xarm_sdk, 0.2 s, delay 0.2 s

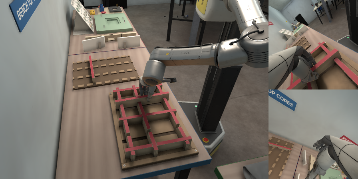R 596 -109 1357, 0 0 -100, 100 0 0, 104, tips 9 -10 133, 25 112 135, 7 113 135, -11 113 131. L 406 444 919, 3 2 -100, -22 98 1, 24, tips 15 -29 134, 24 -70 135, 7 -69 135, -11 -69 131. Base. Camera 428 1145 1526, 5 -78 -63, -100 -6 -1
right.set_servo_cartesian([596.3, -109.5, 1356.7, -179.9, 0.1, 90.0])
right.set_gripper_position(850)
right.move_thumb(8.8, -10.0, 133.1)
right.move_index(24.9, 112.2, 134.9)
right.move_middle(6.5, 112.7, 135.3)
right.move_ring(-11.4, 113.1, 131.3)
left.set_servo_cartesian([406.0, 443.6, 919.1, 179.5, 2.0, -167.5])
left.set_gripper_position(195)
left.move_thumb(15.1, -29.5, 134.4)
left.move_index(24.4, -69.7, 135.3)
left.move_middle(6.9, -69.2, 135.3)
left.move_ring(-11.1, -69.2, 131.4)
base.move(0.0, 0.0, 0.0)

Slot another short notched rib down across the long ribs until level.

right.set_servo_cartesian([596.6, -109.2, 1356.4, -179.9, 0.0, 90.0])
left.set_servo_cartesian([410.3, 445.7, 944.2, 179.4, 1.7, -166.8])
left.set_gripper_position(30)
left.move_thumb(17.1, -40.8, 134.4)
left.move_index(24.5, -59.9, 135.5)
left.move_middle(6.9, -58.9, 135.4)
left.move_ring(-11.1, -58.4, 131.5)
base.move(0.1, -0.1, 0.0)
